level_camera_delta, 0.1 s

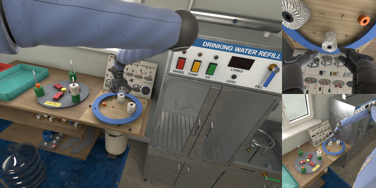R -73 644 945, 8 88 46, -99 0 17, 62, tips 0 -43 176, 15 41 178, -15 41 179. Base. Camera 760, 7 57 82, 99 -11 0

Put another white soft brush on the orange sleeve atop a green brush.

R500518501500500500501t500500500i500500499m500500500 B500500500
